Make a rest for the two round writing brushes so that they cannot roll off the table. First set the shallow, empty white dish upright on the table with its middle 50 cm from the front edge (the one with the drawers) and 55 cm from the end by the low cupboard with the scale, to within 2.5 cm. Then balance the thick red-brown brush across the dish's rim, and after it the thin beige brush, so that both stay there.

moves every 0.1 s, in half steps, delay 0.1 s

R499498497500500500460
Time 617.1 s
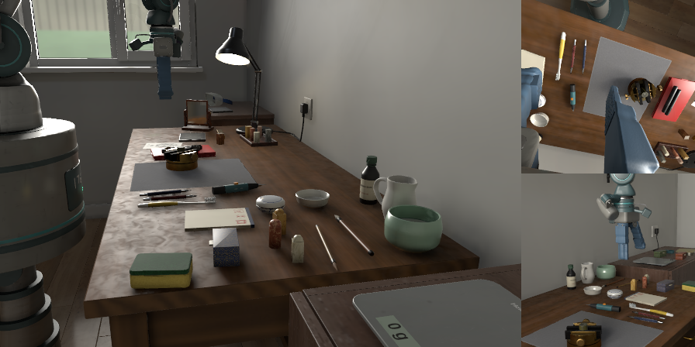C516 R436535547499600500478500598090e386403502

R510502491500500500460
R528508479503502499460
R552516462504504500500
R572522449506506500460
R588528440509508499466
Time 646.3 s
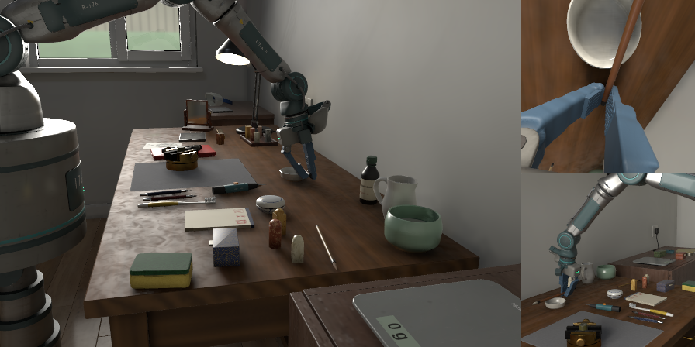C516 R536589539525597497595476521008e451464515

R496498499
R495502502
R494504504
R494506504
R497506503
R497506501
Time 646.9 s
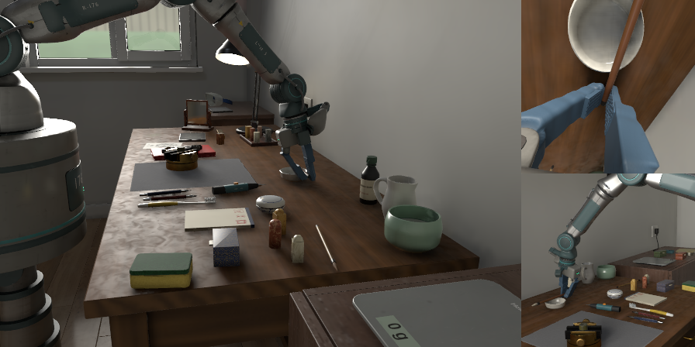C516 R535591540525597496595476521008e451464516

R498496499
hold
hold
R498498499
hold
hold
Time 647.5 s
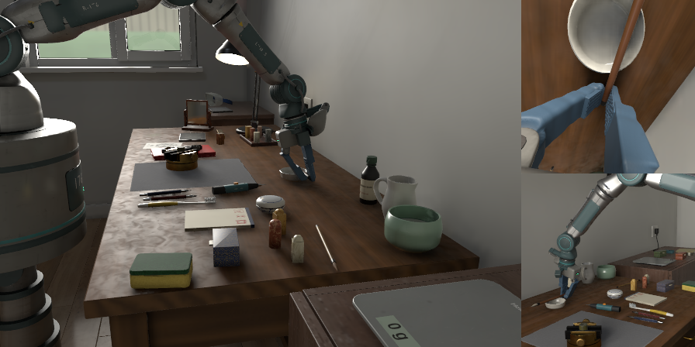C516 R535591540525597497595476521008e452465516

R498498499500500500514
hold
hold
hold
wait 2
R501496498
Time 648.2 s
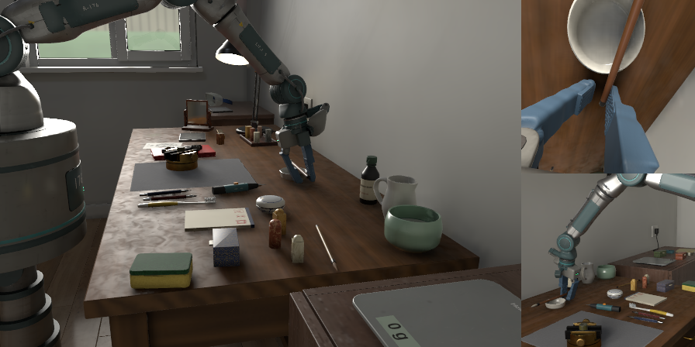C516 R535591540525597496595476521022e452465516

R503492499
R498476499
R493454495500496500500
R487430484500488500500
R484420466499476504500
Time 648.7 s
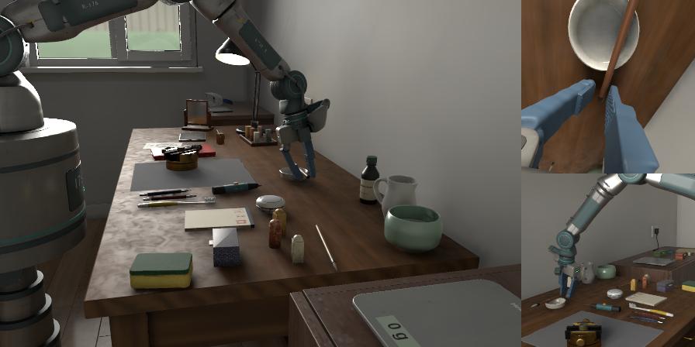C516 R535587540525597497595476522022e451462515

R485438429495456507500
R490468395494438510500
R492492374493426512500
R493498372492420514500
R492498374490414513500
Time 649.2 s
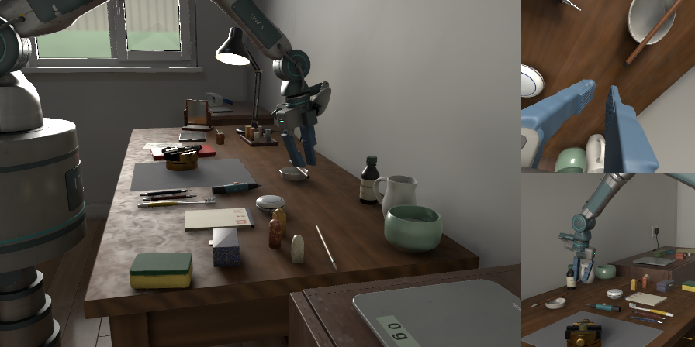C516 R533575521520598503578483560022e449449502

R491498376490414513500
R491498376491416512500
R490502378493422512500
R493508387494436510500
R493518405494452509500
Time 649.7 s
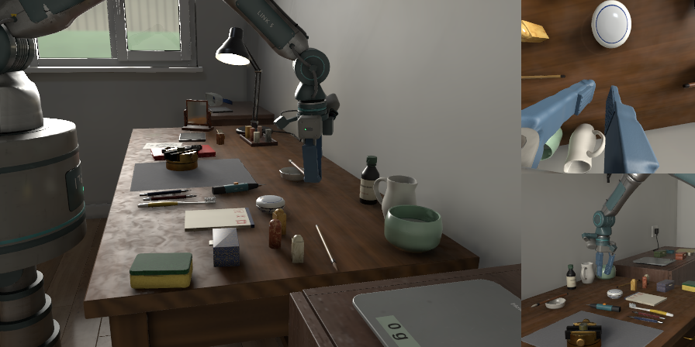C516 R531575489505600506519493598022e452452483

R493522431496470505500
R495518453497484503500
R497510475
R498500493498498499500
hold
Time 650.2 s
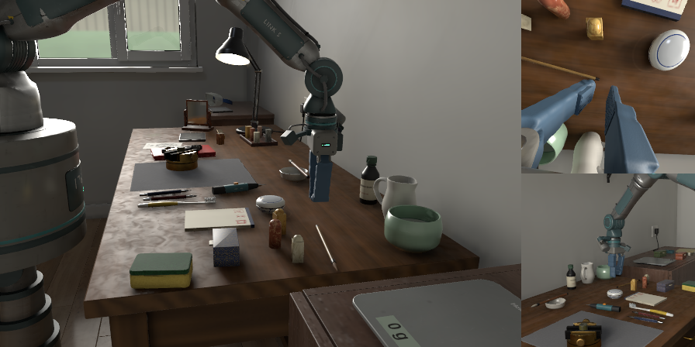C516 R531580472499600504494496600022e455457475

hold
R497498501
hold
R497498503
hold
hold
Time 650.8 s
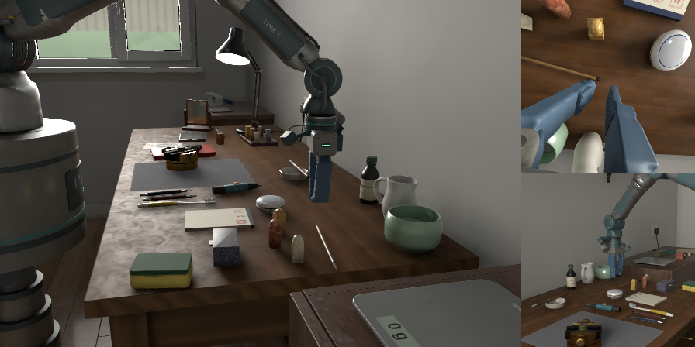C516 R531580472500600504494496600022e455457475

hold
R498518499500500500478
R497540497
R498558495
R500556496
R499546497
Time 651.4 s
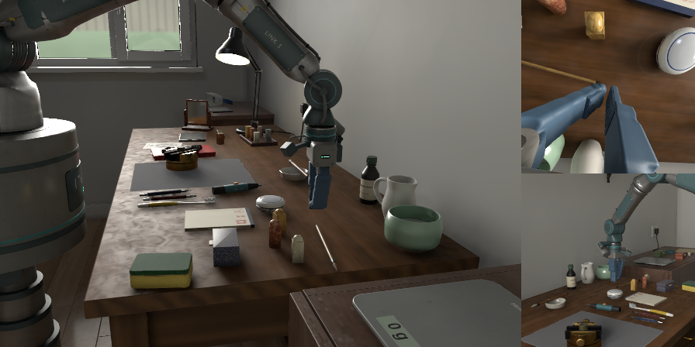C516 R531588472499600504494496600000e457462474

R496532499
R497514501
R497504501
R497502501498500499500
hold
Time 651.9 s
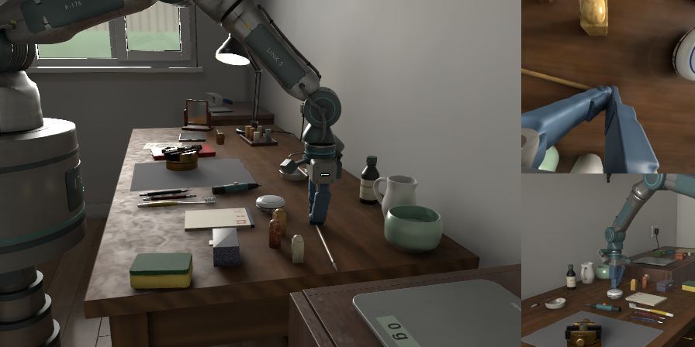C516 R531595471500600504494496600000e459467474

hold
R499498487
R499496470
R500496446
R498496435
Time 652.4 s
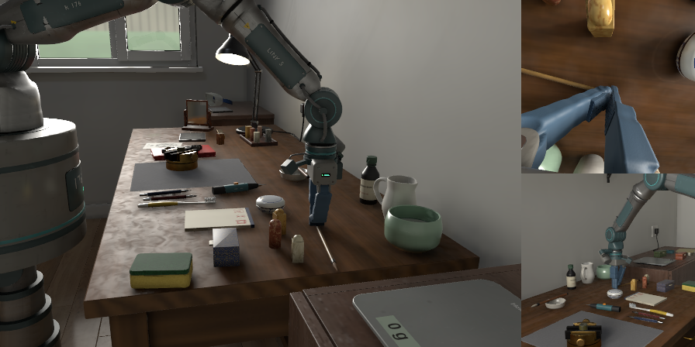C516 R531595469500600503494497600000e459468472

R501496427
R500496429
R499496442
R499496459
R499498480
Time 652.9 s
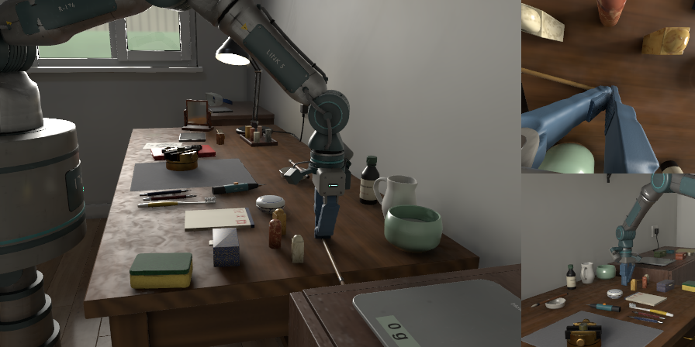C516 R532595452500600504494496600000e458470463

R498498493
hold
R497496501
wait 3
R497494501
hold
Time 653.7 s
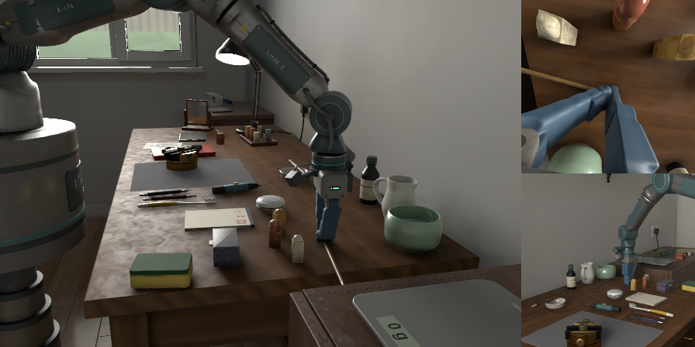C516 R532595449500600503494497600000e458471461

hold
hold
R497474503500506500522
R499448504501514498500
R499416504503536497500
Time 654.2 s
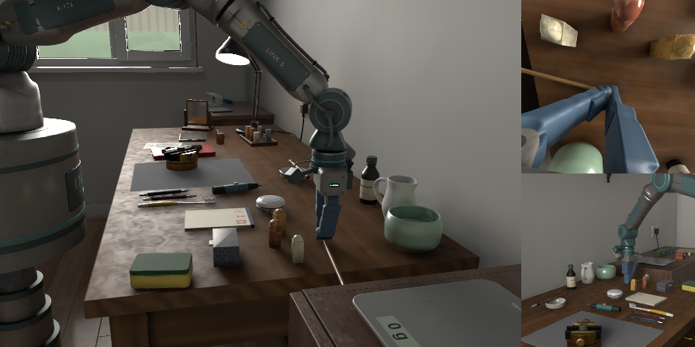C516 R532592449500600503497497600002e458469462

R497404497506560496500
R499414470507578494500
R499442437507586494500
R499474416507588494500
R500492408507588494500
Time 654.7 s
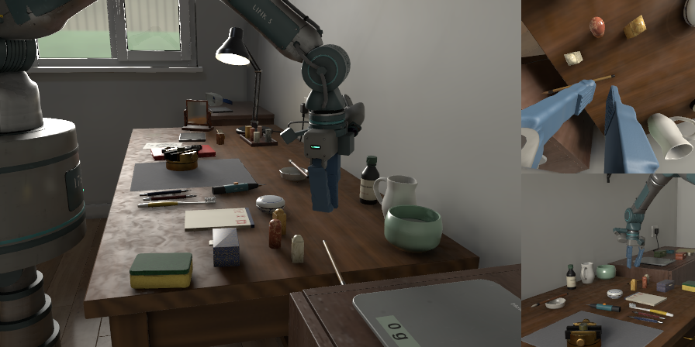C516 R533574441507600506553491584022e451456458

R500508408507588494500
R500520408507586494500
R501540416505582493500
R499558431505572493500
R500556451502552494500
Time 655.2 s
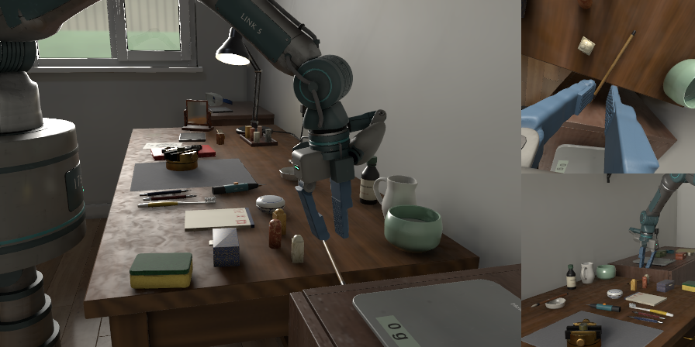C516 R534580418515599503596484524022e450460446

R499544465501532496500
R498520484499514497500
R498506495
R499496502498500499500
hold
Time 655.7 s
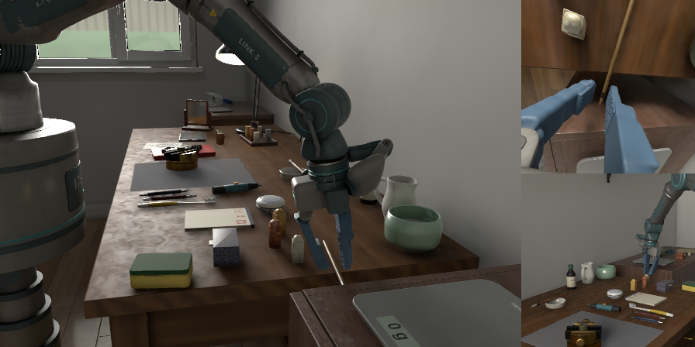C516 R534588411518598501598482504022e451468442

hold
R500518500500502500500
R502540501
R504552501
R506542502
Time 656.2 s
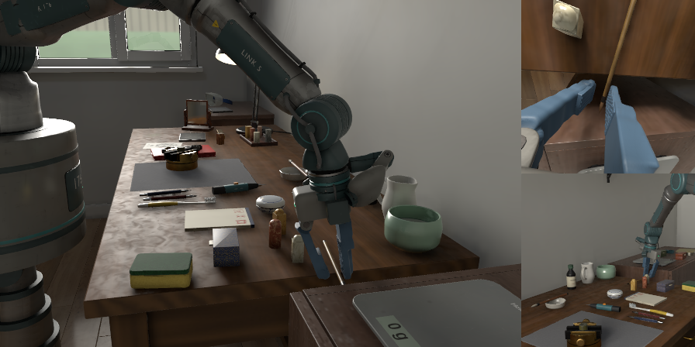C516 R534594411517599501598483503022e452472442

R502522501
hold
R497496501
hold
R499496502500500500478
hold
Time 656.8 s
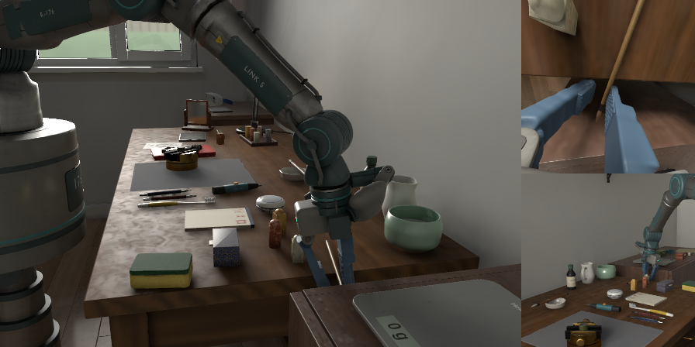C516 R535598411517598501598483503022e453477441

hold
hold
hold
hold
hold
hold
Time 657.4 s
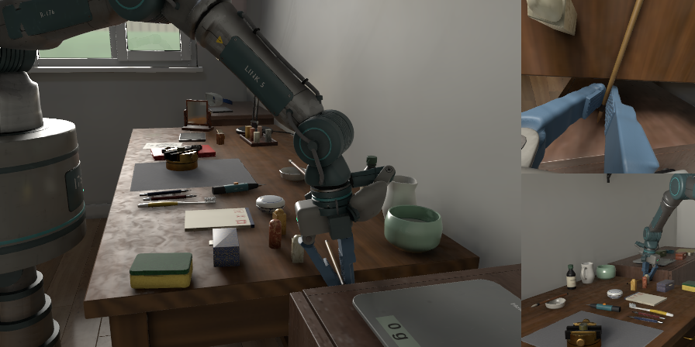C516 R535598411517599501598483503007e453477441

R497472501
R498446506
R496422526
R492422557500498500500
R493444594500496500500
R493476622500496500500
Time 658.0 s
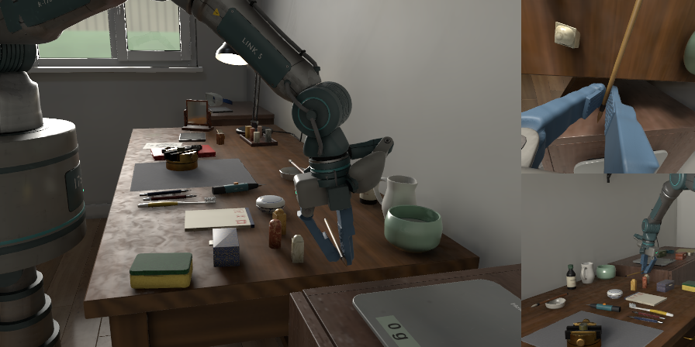C516 R535586416518598501598482504007e451465445

R490496638500494500500
R491498641500494500500
R490496638502494501500
R490496638502494501500
R490498638503492499500
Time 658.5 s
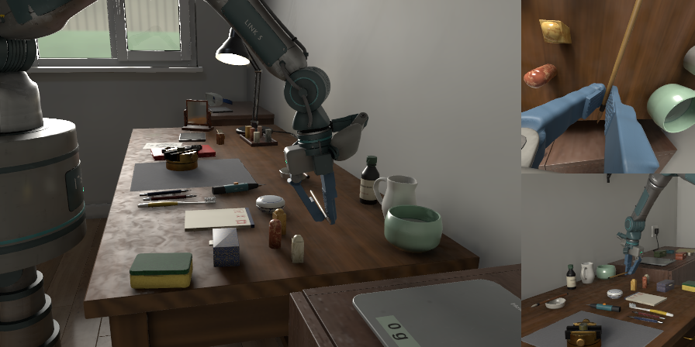C516 R533583449518598501598482508007e452454463

R490498640503492499500
R490498640502492501500
R490496640502492501500
R490496638501492498500
R490496638501494498500
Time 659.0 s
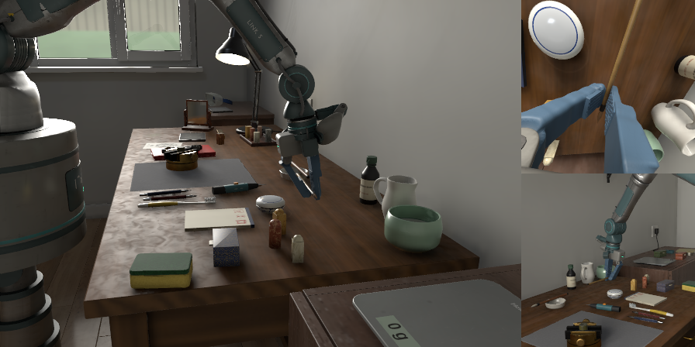C516 R530583484518598502597482515007e451450482

R490496638503494499500
R490498638502494501500
R490498638502494501500
R491498636501494498500
R492506624
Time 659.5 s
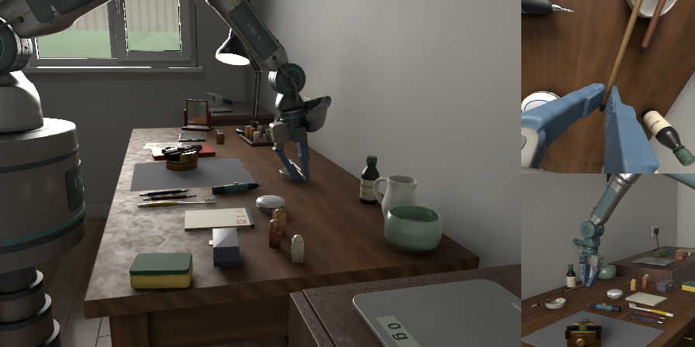C516 R527583519518598503596482520007e450451502

R492516602
R496528565502498501500
R496532531
R498524506
R498508499
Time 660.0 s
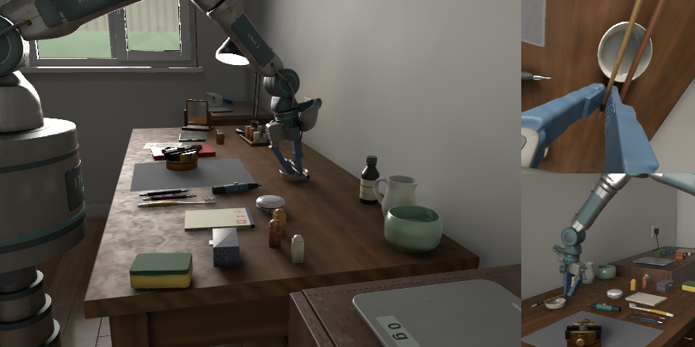C516 R526588542518598503596482522007e449458514

hold
hold
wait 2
R500498496
hold
R500498496
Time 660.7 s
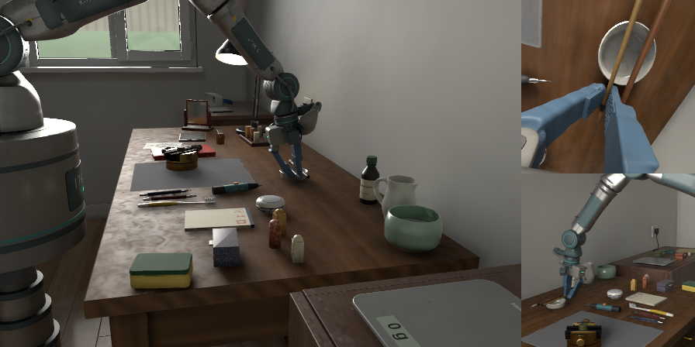C516 R526590541518598504596481522007e450459514

hold
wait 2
R496500499
R495504496
R495508496
R497508497
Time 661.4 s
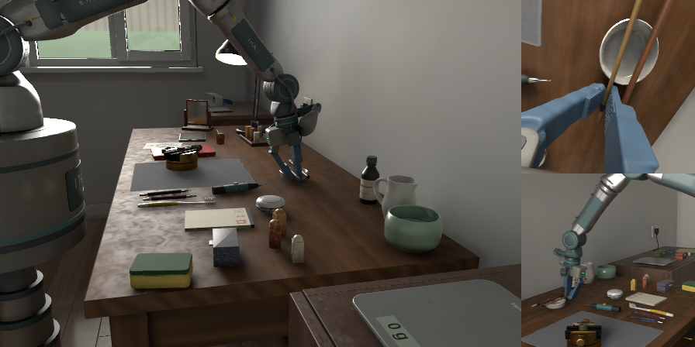C516 R526591541518598504596481522007e450459514

R498504499
R498500499
hold
hold
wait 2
R496500500
